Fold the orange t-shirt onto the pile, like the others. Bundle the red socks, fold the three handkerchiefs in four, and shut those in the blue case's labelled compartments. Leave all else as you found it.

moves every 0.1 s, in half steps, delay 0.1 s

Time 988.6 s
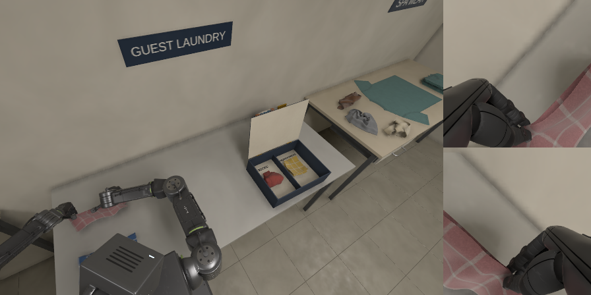C550 R375747364499600501448499585000t513531605i518544606m504543606r490538602l477540591e463692351 L333747343500600501537501407000t513469605i519458606m503460606r490462602l477461592e332675251

R524474463e505450507 L527474458
R524478463498496499500e506452506 L524478458500496500500
R521482468e504466505 L522482462
R518484473500498500500e503480502 L521484468
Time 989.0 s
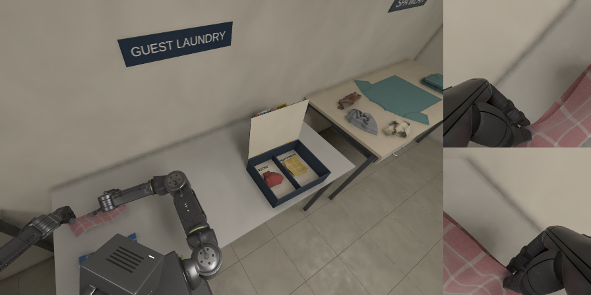C550 R379742356500600500446500584000t513531605i518543606m504543606r490538602l477540591e466682353 L338742335500600500539500408000t513469605i519458606m503460606r490462602l477461592e330674242

R513490482 L514490480
hold
L504498498
R503498499
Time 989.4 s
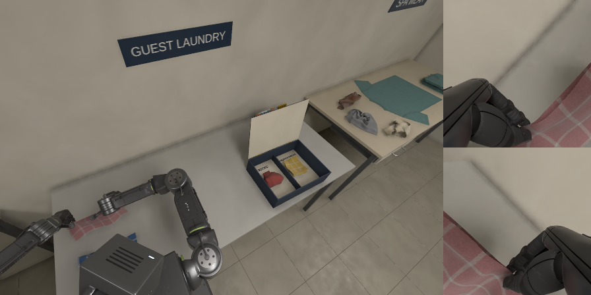C550 R381741354499600500445499584000t513531605i518543606m504543606r490538602l477540591e466681353 L339740332500600501539500408000t513469605i519458606m503460606r490462602l477461592e330673240

hold
hold
hold
hold
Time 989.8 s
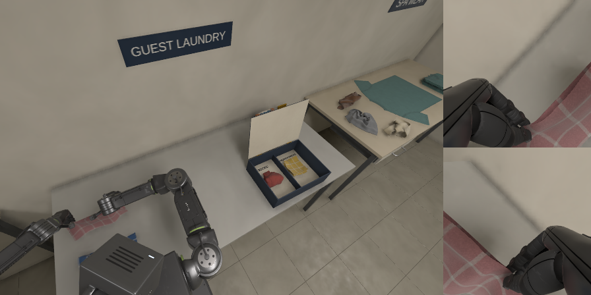C550 R381741354500600500445500584000t513532605i518543606m504543606r490538602l477540591e466681353 L339741331500600500539500408000t513469605i519458606m503460606r490462602l477461592e330673240

hold
hold
hold
hold
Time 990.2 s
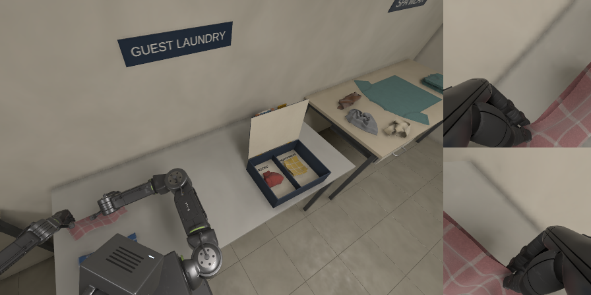C550 R381741354500600500445500584000t513532605i518544606m504543606r490538602l477540591e466681353 L339741332500600500539500408000t513469605i519458606m503460606r490462602l477461592e330673240

hold
hold
hold
hold
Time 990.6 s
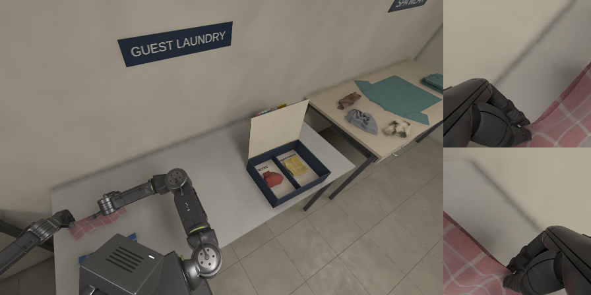C550 R381741354500600500445500584000t513532605i518544606m504543606r490538602l477540591e466681353 L339741332500600500539500408000t513469605i519458606m503460606r490462602l477461592e330673240

hold
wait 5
R509502489e497486498 L509502489
R513506478e495480497 L514506476
R520510465498498499500e497484498 L520510465497500501500
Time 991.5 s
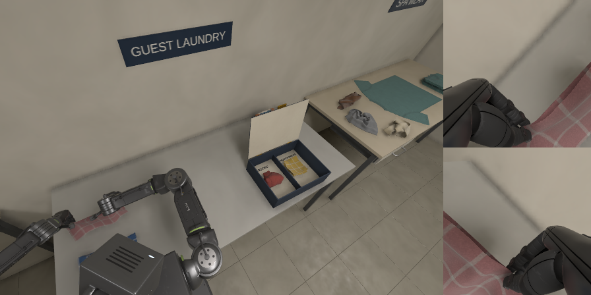C550 R381741352500600500445500584000t513532605i518544606m504543606r490538602l477540591e466679353 L340741330500600500539500408000t513469605i519458606m503460606r490462602l477461592e330674239

R523512460e500496500 L523512460
R526516459e505512503 L526516459
R525520461497500498500e505518503 L525518461498500499500
R520524470e499524502 L520524470497500498500
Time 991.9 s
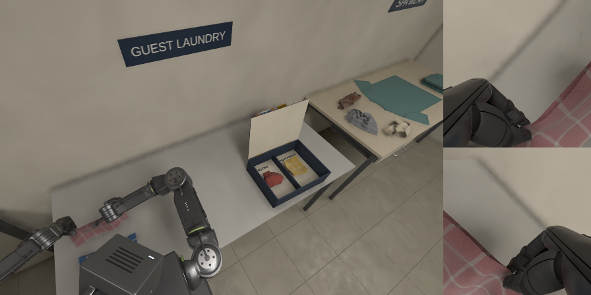C550 R385744346500600499445500583000t513532605i518544606m504543606r490538602l477540591e467679353 L343743324500600499539499408000t513469605i519458606m503460606r490462602l477461592e330675235

R513526482496500495500 L513526482495500497500
R504528498496500495500 L504530498493500496500
R497530510493500496500 L497530510493500496500
R491530520495500497500 L491528520494500499500
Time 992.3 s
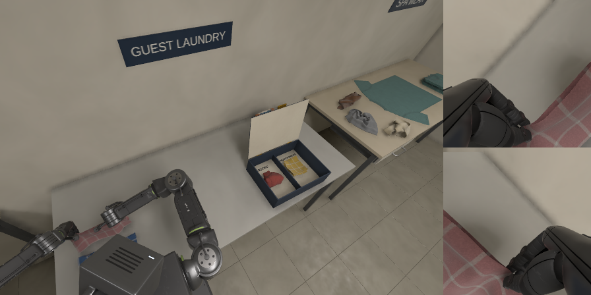C550 R386749344503600496445504583000t513532605i518544606m504543606r490538602l477540591e466684353 L345749321502600496539495408000t513469605i519458606m503460606r490462602l477461592e329677235

R489528526495500497500 L487526527496500500500
R486526531497500498500 L486524531496500500500
R484524535497500498500 L484524535497500498500
R483522537 L483522537497500498500
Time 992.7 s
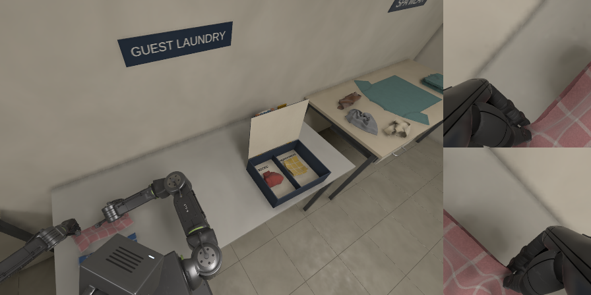C550 R384754348504600494445508583000t513532605i518544606m504543606r490538602l477540591e466686353 L342753326503600493539492408000t513469605i519458606m503460606r490462602l477461592e330677240

R482522536497500498500 L482522536
R483522534 L483522534497500498500
R483524534497500498500 L483522534
R483522537e481514489 L483522534496500500500e509502549
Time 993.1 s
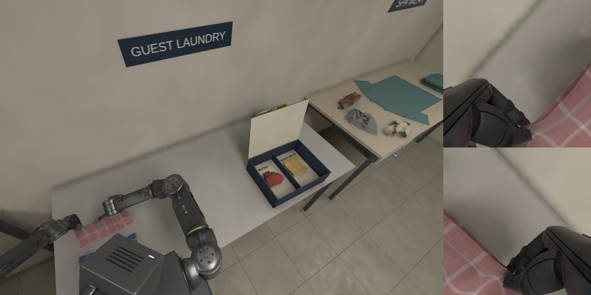C550 R380759355506599491445511583000t513532605i518544606m504543606r490538602l477540591e463690351 L339758333505599490539489409000t513469605i519458606m503460606r490462602l477461592e331679249

R482524536497500498500e477514484 L482522536
R482524536 L482524536497498501500
R483524534496500500500 L483524534498498499500
R485522533 L484522532497500498500
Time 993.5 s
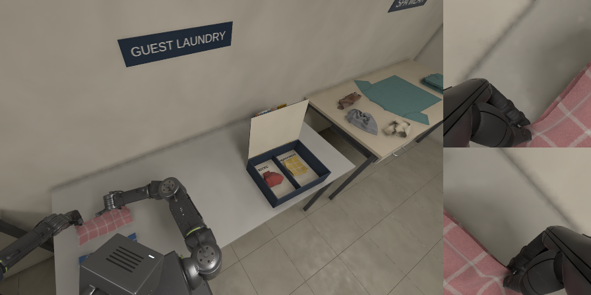C550 R377763361508599489445513583000t513532605i518544606m504543606r490538602l477540591e460692349 L335762339505599488539487409000t513469605i519458606m503460606r490462602l477461592e333679256

R486520531498500499500 L485520530
R487518527498500499500 L488518528497500501500
R489516523 L490514524
L494508515
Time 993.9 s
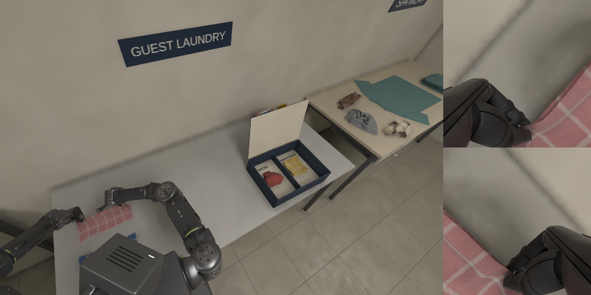C550 R374766366509599487445516582000t513532605i518544606m504543606r490538602l477540591e456696346 L333766344506599486539484409000t513469605i519458606m503460606r490462602l477461592e335682262

L499502506500500500500
hold
hold
R503498499
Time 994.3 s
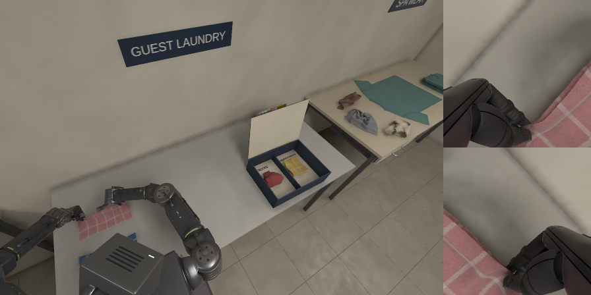C550 R373767368508599487445516582000t513532605i518544606m504543606r490538602l477540591e455697345 L332767346507599486539484409000t513469605i519458606m503460606r490462602l477461592e336684264

hold
Ri499493497 Lr500499500l500499500
R500498504503500502500t500506497i499499499m499501499r499506501l498505502e498512496 L500498504503500502500t501492497i499502499m500498499r499494501l498494501
R497498510507500504500t500494499i499510500m499511499r499513501l498516502e499516495 L497498510507500504500t500505499i499489501m500487500r499485501l497484501
R495498513510500506500t500485500i499518501m500514500r499520501l499521501e503518495 L494498515510500506500t500514499i500483500m500483500r499478501l500477500
R494498515513500510500t500482500i500518499m500517499r500519500l501517500e504516498 L493498517515500506500t500516499i499480500m500481500r500483500
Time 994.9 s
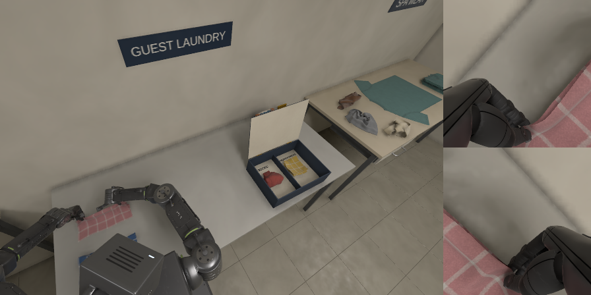C550 R372767369507599489445513583004t513531604i518548606m503548605r489546603l475549593e455699344 L331767347505599488540487409003t513470605i518455606m503453605r489453603l475451593e336684265

R495498516515500511500t500488500i500511499r501512499l501508499 L494498515517500507500t500512500i500484499r501492499
R495498516515502511500i500504499r501507499l502506499 L495498513517500507500i500492499r501494499l501496499
R496500514515502511500m500502500 L496498511517500507500i500498499
R497500510513500510500 L497498510515500506500
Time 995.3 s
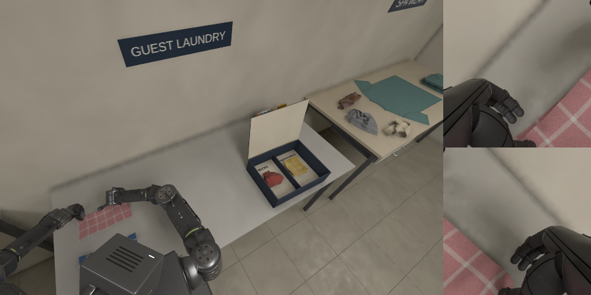C550 R370767372501600498445503584033t513517604i518562605m503562605r489562602l476562592e456701344 L329767350501600497540497408034t513484604i518437606m503438605r490439602l477436592e336686264

L499498506r500499500
R502498501505500503500 L501498503505500503500
hold
hold
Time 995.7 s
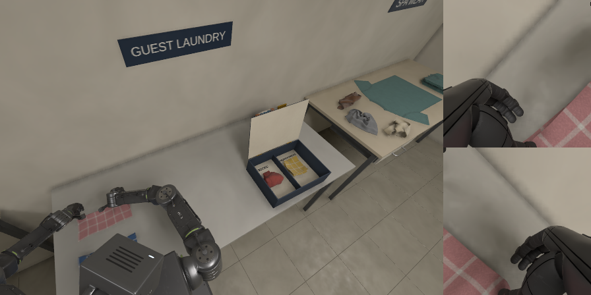C550 R370768374498600503445497583034t513516604i518562605m503563605r489563602l477564592e456701345 L329767352499600503540503408034t513484605i517438605m503438605r490437602l477436592e335687263

hold
R509478496502494501500t500497500i500503500m500503500r500503500l500503500 L499478495502506501500t500503500i500497500m500497500r500497500l500497500e498480499
R518458492502488501500t500492500i500508500m500509500r500508500l500509500 L493458492502512501500t500508500i500491500m500491500r500491500l500491500e494470487
R529444487502480501500t500488500i500512500m500512500r500512500l500510500 L491444488503520502500t500512500i500488500m500488500r500488500l501490500e488470477
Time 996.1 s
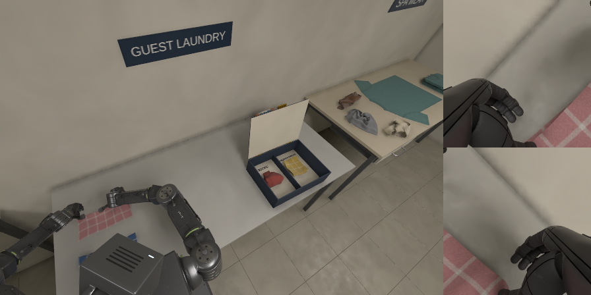C550 R370766373498600504444496583036t513515604i518564605m503564605r489564602l477566592e457701345 L328766351499600504538504408036t513485605i518436605m503436605r490436602l477434592e335686263

R535444479500474500500r500509500 L493446484501528503500e488482470
R541450469498468499500l500503499 L494452483498536503500
R545456462498464499500l500502499 L495458481498540503500t500502500l500498499
R550464457497464498500 L496464479498542503500
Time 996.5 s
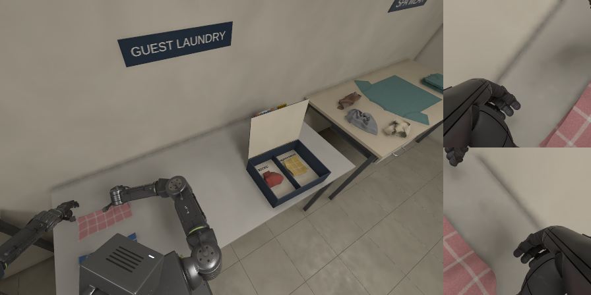C550 R376757369497600504431495572058t513504604i518574605m503574605r489575602l477574592e466694352 L326757349498600504521504402058t513496605i518426605m503426605r490425602l477425592e333681257

R552468454498462496500 L499468478497542505500
R553470452498462496500 L499470478497542505500
R553470452498462496500e553468519 L501472478497542505500
R553472452495464497500 L500472479498542503500
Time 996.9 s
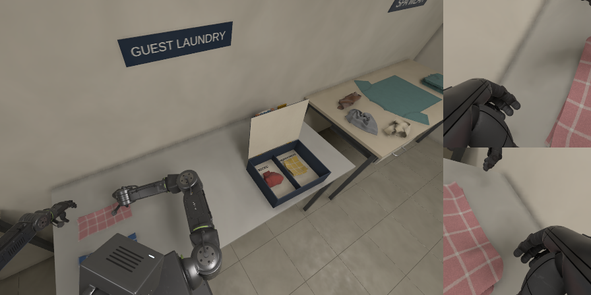C550 R384751361498600503417496555058t513504604i518575605m503575605r489575602l478574592e477690357 L325751345496600503496503400058t513496605i518425605m503426605r490425602l477424591e332680252

R551470451496464495500 L500474479497542505500e496512486
R551472451496462495500 L500474479497542505500e497506494
R549474452498462496500 L503476479497542505500e498504499
R547480451498460496500 L504478481498540503500
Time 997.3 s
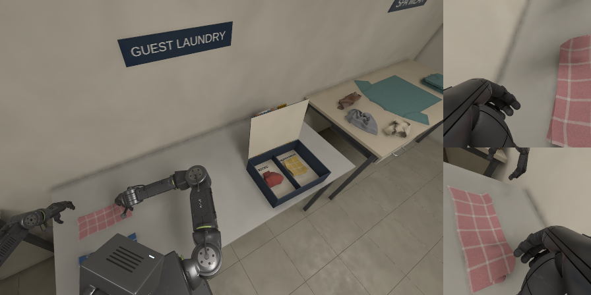C550 R394746352499600501405499533058t513504604i518575605m503575605r489575602l478574592e488683360 L325747341493600503468501405058t513496605i518425605m503426605r490425602l477424591e331682248

R542482451498460496500 L506482485498538503500
R538486450499458495500 L508486486498536503500
R535488451499458495500 L507488488497536505500
R534488450499458495500 L507488488497536505500
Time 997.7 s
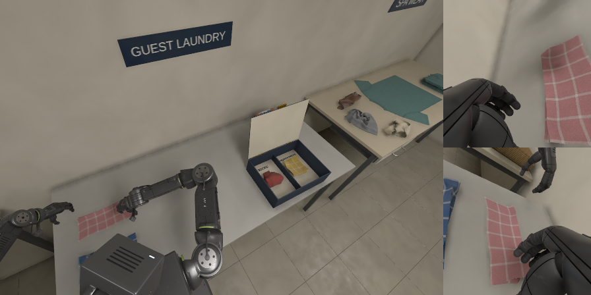C550 R400743345501600501401501512058t513504604i518575605m503575605r489575602l478574592e493681360 L325744339492600503449499414058t513496605i518425605m503426605r490425602l477424591e331683248

R534488450499458495500 L510488487497538505500
R535490448499458495500 L510488487498538503500
R535490448500456496500 L510488487498536503500
R535490451500456496500e505484499 L509488489498536503500
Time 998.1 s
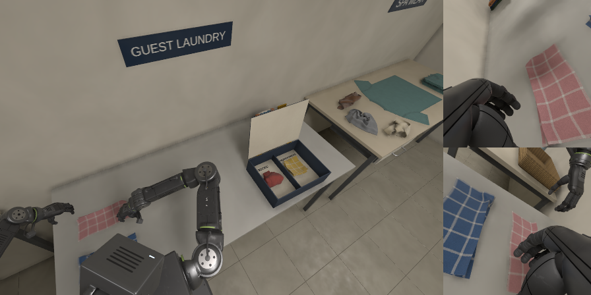C550 R406741335504600502402504483058t513504604i518575605m503575605r489575602l478574592e496678360 L327742337490599504429496430058t513496605i518425605m503426605r490425602l477424591e331684250

R532490454499458495500 L509488489497534505500
R528492460498466496500 L508490491498530503500e503492518
R523492465498474496500 L505492491498524503500e504490516
R518494478499484497500 Le504496509
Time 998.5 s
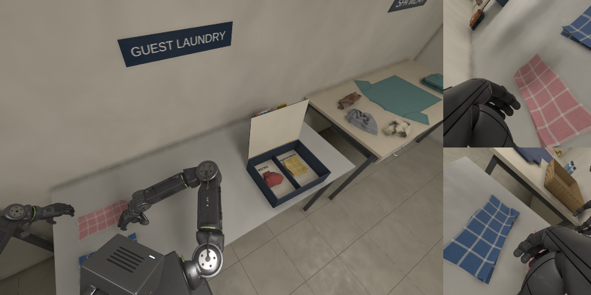C550 R410740328506600503407506464058t513504604i518575605m503575605r489575602l478574592e497676360 L327741335489599505418494443058t513496605i518425605m503426605r490425602l477424591e332684252

L505496496
hold
hold
R501500498 L503498499
R499502497 L504500500
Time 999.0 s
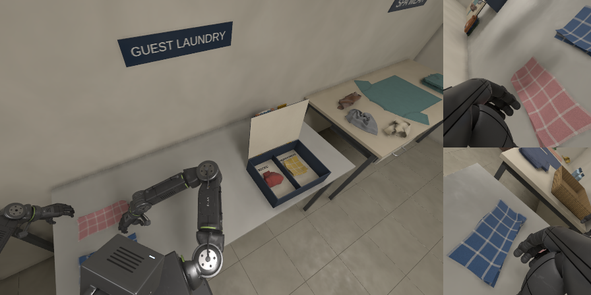C550 R412739327507600503409507459058t513504604i518575605m503575605r489575602l478574592e497676360 L328741335489599505416493446058t513496605i518425605m503426605r490425602l477424591e332683252

R486512485499498502500 L518510506499502497500
R469524473498496503500 L531522514498504496500
R454538460499496506500 L546536520498504492500
R444546454498494508500 L555542525496506491500
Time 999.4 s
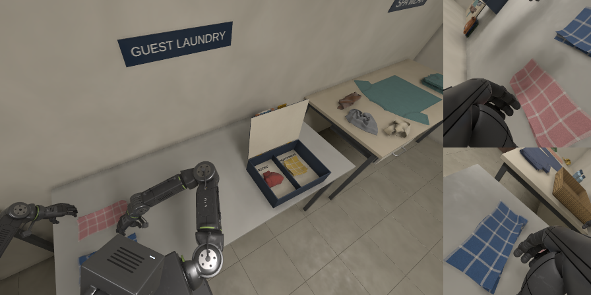C550 R408742324506600502410506458058t513504604i518575605m503575605r489575602l478574592e494677360 L331743336490599504415494448058t513496605i518425605m503426605r490425602l477424591e332684254

R437552445497494510500 L562548529495506488500
R434556443495492509500 L565552531494506487500
R434562443496494507500e419550476 L568560530495506488500e524534551
R435566444499496506500e420550470 L566562529498504492500e523534548
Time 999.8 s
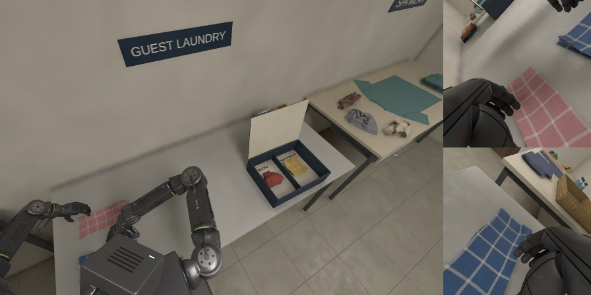C550 R395753314501600500412501453058t513504604i518575605m503575605r489575602l478574592e478687357 L343754342499600501413499451058t513496605i518425605m503426605r490425602l477424591e336691263

R439566446500498504500 L561564526499504495500e525532540
R444566449 L556562523
R451560458 L551558520
R462552466 L543548518
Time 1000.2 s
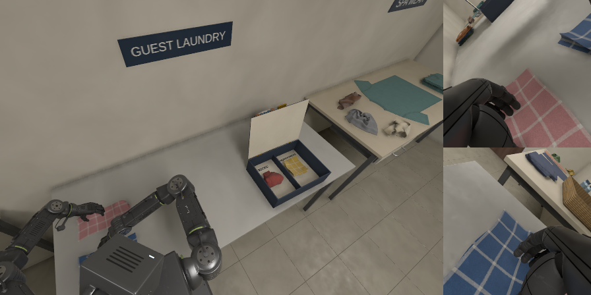C550 R385763306500600499412500452058t513504604i518575605m503575605r489575602l478574592e468693353 L352764346501600500412501453058t513496605i518425605m503426605r490425602l477424591e339695268

R475532479501500503500 L528530512
L514514504
R499504497
hold
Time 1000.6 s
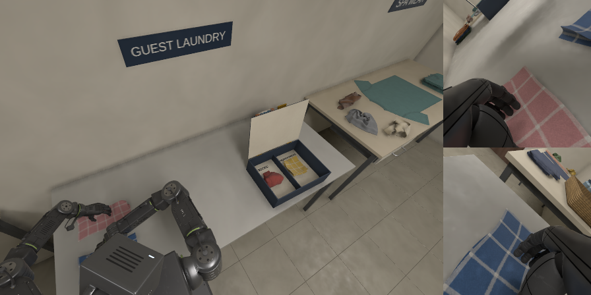C550 R381769302500600499412499452058t513504604i518575605m503575605r489575602l478574592e462699349 L356769348501600500412501453058t513496605i518425605m503426605r490425602l477424591e341699271

hold
R501508498 L501508498
R501520498 L501518498
R501528498 L501528498
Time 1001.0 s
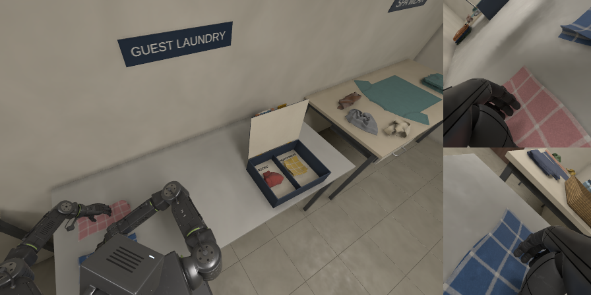C550 R381770302499600499412499452058t513504604i518575605m503575605r489575602l478574592e462700349 L356770348501600500412501453058t513496605i518425605m503426605r490425602l477424591e341699271

R501528498 L501528498
R502518497 L501518498
hold
R503502499
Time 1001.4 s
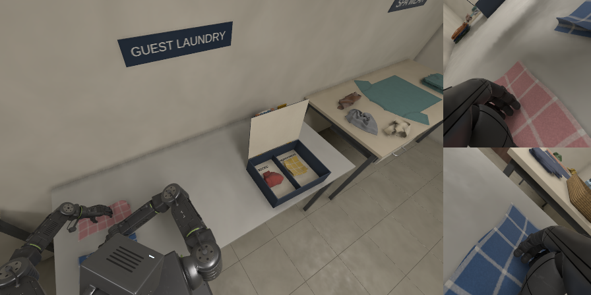C550 R380774302499600499412499452059t513503604i518575605m503574605r489575602l478574592e461703347 L356774348501600500412501453058t513496605i518425605m503426605r490425602l477424591e343702272

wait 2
Rt500505501i500497500m500497501r500497500l499499500 L503500499t500498500i500504500m500503500r500503500l500506501
R503504499t500507500i500495500m500495500r500495500l499497500 L503502499t500495500i500506500m500505500r500505500l500508501
Rl499498500
Rt500505500i500495500m500495500r500495500l500500499 Li500506500m500505500r500505500l500505500
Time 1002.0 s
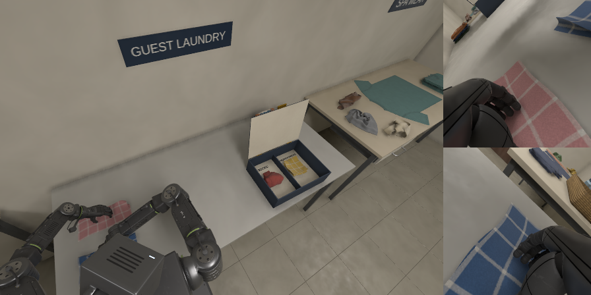C550 R380774302499600500412499452054t512506604i518571605m503572605r489571602l477569593e461703347 L356774348501600500412501453054t512495605i517430605m503428605r490428602l477430592e343702272

Rt500505500i500495500m500495500r500495500l500502498 Lt500495500i500505500m500505500r500505500l500505500
Rt500505500i500495500r500495500 Li500505500m500505500r500505500l500505500
Ri500495500m500495500r500495500l499507498 Lt500495500i500505500m500505500r500505500l500505500
Rt500506500i500495500m500495500r500495500 Lt501495500i500505500m500505500r500505500l500505500
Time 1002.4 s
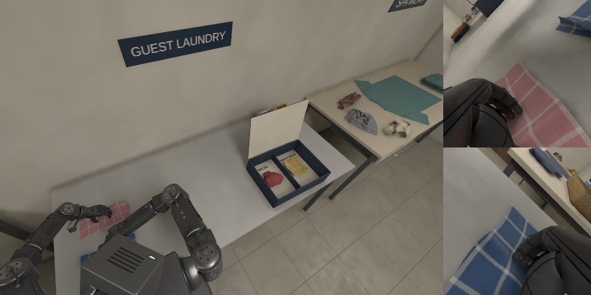C550 R380774302499600500412499452047t512508604i518568605m503568605r489566602l478569592e461703347 L356774348501600500412501453046t512493604i517435605m503433605r490433602l477435592e343702272

Ri500495500r500495500 Lt501495500i500504500m500505500r500505500l500505500
Rt501505500i500495500m500496500r500495500 Lt501495500i500504500m500505500r500505500l500505500
Rt501505500i500495500m500496500r500495500 Lt500494500i500504500m500505500r500505500l500505500
Ri500495500m500496500r500495500 Lt500494500i500504500m500505500r500505500l500505500
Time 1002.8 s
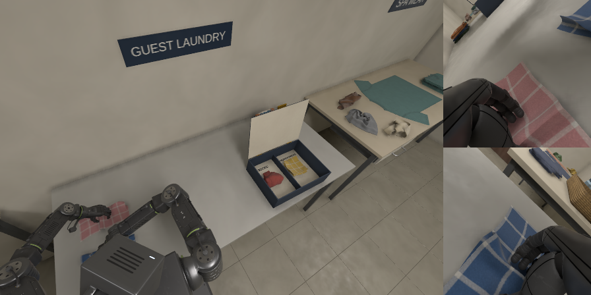C550 R380774302499600499412499452039t512511604i518563605m503563605r489561602l477576591e461703347 L356774348501600500412501453038t512490604i517440605m503438605r490439602l477441592e343702272

Rt500505500i500495500m500496500r500495500 Lt500494500i500504500m500505500r500505500l500505500
Rt500505500i500495500m500496500r500494500 Lt500494500i500504500m500505500r500505500l500505500
Ri500495500m500496500r500494500 Lt500494500i500504500m500505500r500505500l500505500
Rt500505500i500495500m500496500r500494500 Lt500494500i500504500m500505500r500505500l500505500
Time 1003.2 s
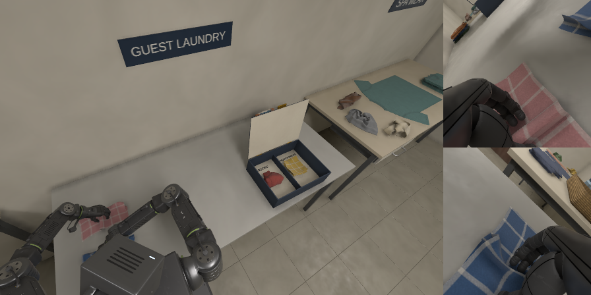C550 R380774302499600499412499452030t512515604i517557605m503557605r489553602l477576591e461703347 L356774348501600500412501453027t512485604i517446605m503445605r490446602l477448592e343702272

Ri500495500m500496500r500494500 Lt501494500i500504500m500505500r500505500l500505500
Rt500505500i500495500m500496500r500494500 Lt501493500i500504500m500505500r500505500l500505500
Ri500495500m500496500r500494500 Lt501493500i500504500m500505500r500505500l500505500
Rt501505500i500495500m500496500r500494500 Lt500493500i500504500m500505500r500505500l501505500
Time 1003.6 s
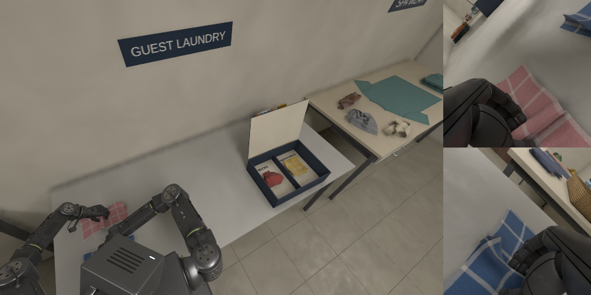C550 R380774302499600499412499452024t512517604i517553605m503553605r489547603l477576591e461703347 L356774348501600500412501453019t512481605i517450605m503450605r490451602l476453592e343702272

Rt501505500i500494500m500496500r500494500 Lt500493500i500505500m500505500r500505500l501506500
Rt501506500i500494500m500496500r500494499 Lt500493500i500505500m500505500r500505500
Rt500506500i500493500m500495501 Lt500493500i500505500m500506500r500506500
Rt500506500i500498499m500495500 Lt500492499i500505499m500506499
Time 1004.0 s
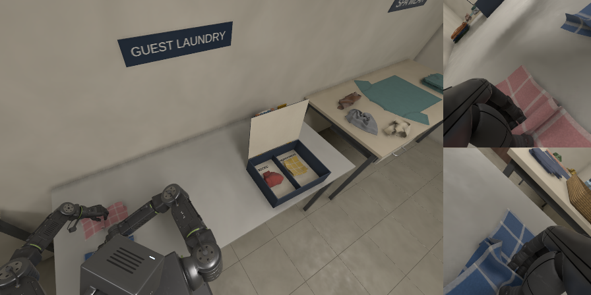C550 R380774302499600499412499452015t512521605i518548606m503548605r489540602l477576591e461703347 L356774348501600500412501453007t512475605i517455606m503456606r490457603l477460592e343702272

Rt500506500i500499499m500495500 Lt500496499i500506498m500506499
Rt500507500i500500499m500494500 Lt501492498i500504499m501502499
Rt500507499i500502499m500495500 L501504498t501488497i500505498m501502498
Rt500504499i500501499l500499500 Lt502483495i499507497m501503498
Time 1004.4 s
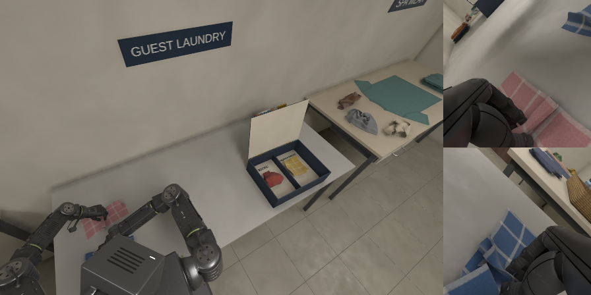C550 R381774302499600499412499452006t512524605i517544606m503543606r489538602l477576591e461703347 L356774348501600500412501453004t512474605i518456606m503459606r490461603l477461592e343702272

Rt501509498i500492498m501498499 Li499507497
Rt501513496i500490496m501497498l500499500
Rt501514496l500499500
Rl500498500
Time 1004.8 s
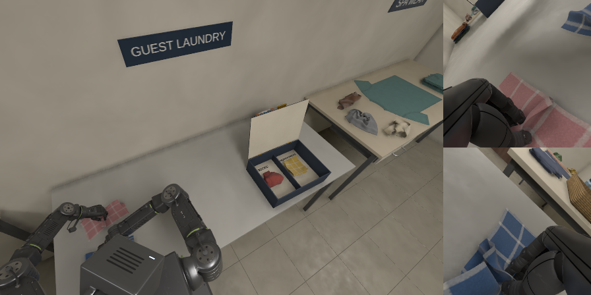C550 R380774302499600500412499452001t512527605i518541605m504541605r489538602l477574591e461703347 L356774348501600500412501453001t512471605i518456606m504459605r490461603l477461592e343702272

hold
hold
R504500500l500499500 L503498499
R504496500 L503494499
R503488499l500498500 L503486499
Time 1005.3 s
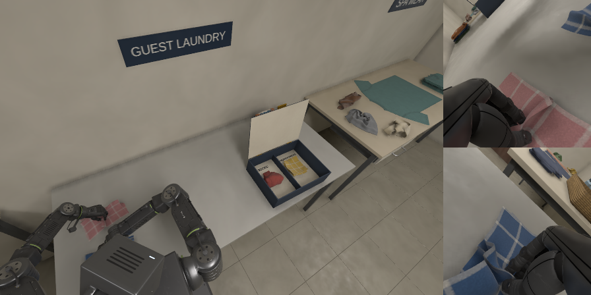C550 R380774302499600500412499452000t512528604i519540605m504541605r489538602l477572592e461703347 L356774348501600500412501453001t512471604i518456606m504459605r490461603l477461592e343702272

R503478499 L504478498
R503472499 L504472498
R503472499l500499500 L502470497e495480501
R503474499l500499500 L501470498
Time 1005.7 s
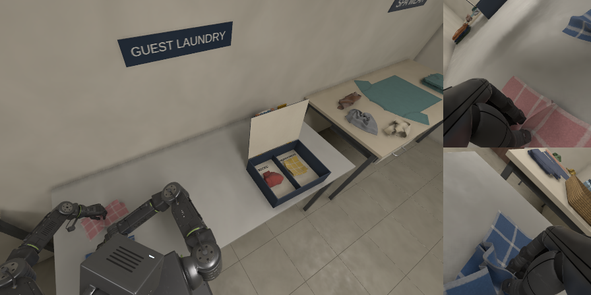C550 R380770302499600499412499452000t512528604i519540605m504541605r489538602l477570592e462700348 L356770348501600500412501453000t512470604i518456606m504459606r490461603l477461592e341700271

R503474499e501480505 L503472499
R503476499l500498500e498480503 L503476499
R504482498 L504482498
hold
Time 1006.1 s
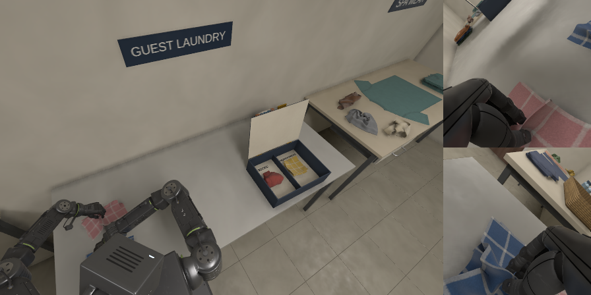C550 R380766302499600500412499452000t512528604i519540605m504541605r489538602l477569592e462698349 L356766348501600500412501453000t512470604i518456606m504459606r490461603l477461592e341697270

R503496499l500498500
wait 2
R503498499l500498500 L503498499
hold
R503492499 L503492499
R503486499l500498500 L503484499
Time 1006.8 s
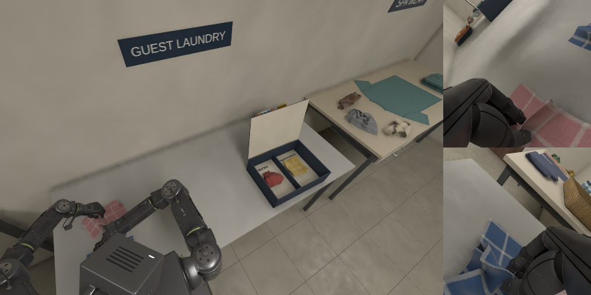C550 R380766302499600499412499452000t512528604i519540605m504541606r489538602l476565591e462697349 L356765348501600500412501453000t512470604i518456606m504459606r490461603l477461592e340696270

R503476499 L503474499
R504468498 L503468499
R504464498l501499500 L503464499
R504462498l501499500 L503462499
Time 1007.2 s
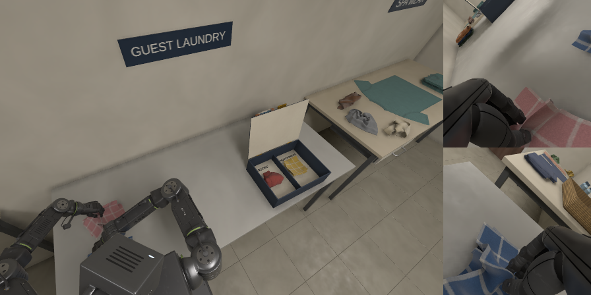C550 R380761302499600499412499452000t512528604i519540605m504541606r489538602l476563591e462694350 L356761348501600500412501453000t512470604i518456606m504459606r490461603l477461592e339694269

R503464499 L503462499
R501462498l500499500 L504462498
R503462499 L503462499
R503464499 L503462499
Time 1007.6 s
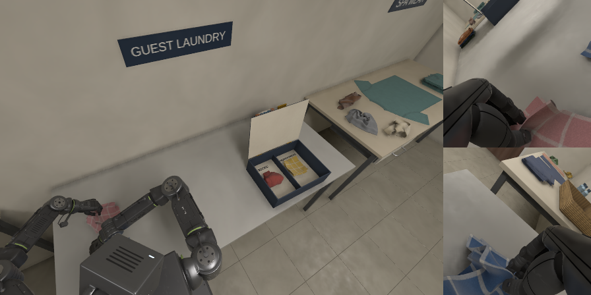C550 R380755302499600500412499453000t512528604i519540605m504542606r489538602l477562591e463690351 L356755348501600500412501453000t512470604i518456606m504459606r490461603l477461592e338691268

R503470499l500499500 L503468499
R503476499 L504476498
R504486498 L503486499
hold
